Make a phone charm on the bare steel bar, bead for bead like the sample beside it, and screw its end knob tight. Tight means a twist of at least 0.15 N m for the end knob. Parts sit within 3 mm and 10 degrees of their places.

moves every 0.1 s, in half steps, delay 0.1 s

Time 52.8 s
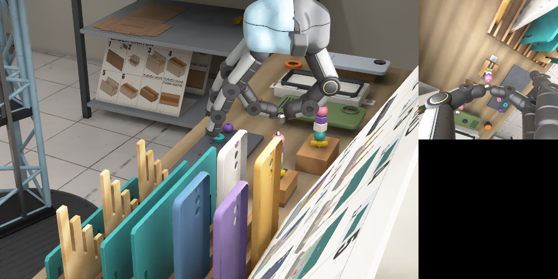C526 R526594460500600501400500499006t500484658i530595676m500513660r470595676e415494456

hold
hold
hold
R496506500
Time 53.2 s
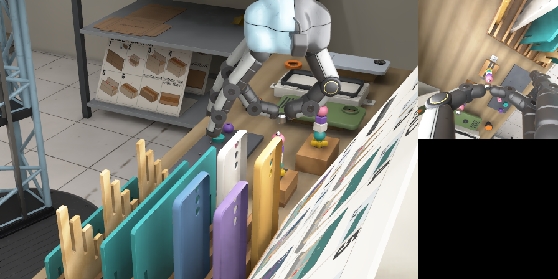C526 R526594460500600500400500499006t500484658i530595676m500513660r470595676e415495455

R492512499
R494514499
R497514501
R500516500
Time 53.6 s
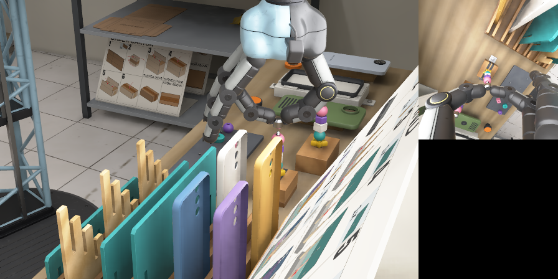C526 R525597460500600500400500500006t500484658i530595676m500513660r470595676e414496455

R500514500
R500508500
hold
hold
R498504499500536500500e500498500
